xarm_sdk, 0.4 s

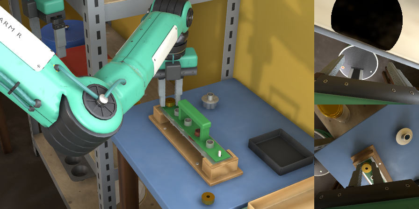R 585 -301 59, 1 0 -100, 86 -51 1, 24. L 421 -51 157, 0 0 -100, 0 -100 0, 110. Base. Camera -30 -1025 666, 52 65 -55, 78 -62 0
right.set_servo_cartesian([585.0, -301.3, 59.2, 179.7, -0.1, 59.0])
right.set_gripper_position(183)
left.set_servo_cartesian([420.9, -51.1, 157.0, -179.9, 0.1, 0.0])
left.set_gripper_position(850)
base.move(0.0, 0.0, 0.0)

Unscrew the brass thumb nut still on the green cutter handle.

right.set_servo_cartesian([584.7, -302.4, 59.1, 180.0, 0.1, 113.8])
right.set_gripper_position(108)
left.set_servo_cartesian([421.0, -51.0, 156.9, -179.9, 0.1, 0.0])
